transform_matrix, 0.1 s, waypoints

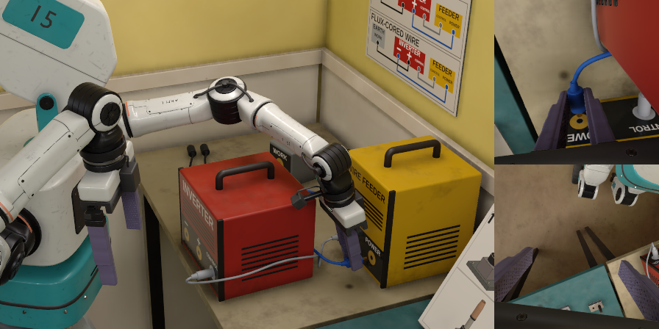R 285 -249 329, 4 10 -99, -2 99 10, 128. L 639 185 54, 21 13 -97, -52 86 0, 21. Base. Camera 678 -1289 1066, -16 87 -47, 98 18 0
right matrix: -0.999 -0.017 0.045 0.285 -0.013 0.995 0.100 -0.249 -0.046 0.099 -0.994 0.329; gripper: 0.128
left matrix: -0.829 -0.518 0.210 0.639 -0.502 0.856 0.127 0.185 -0.246 0.000 -0.969 0.054; gripper: 0.021
base: 0.000 0.000 0.000

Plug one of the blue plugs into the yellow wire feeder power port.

right matrix: -0.999 -0.016 0.041 0.286 -0.012 0.995 0.095 -0.248 -0.042 0.094 -0.995 0.329
left matrix: -0.829 -0.519 0.209 0.648 -0.503 0.855 0.128 0.189 -0.245 0.001 -0.970 0.052; gripper: 0.000
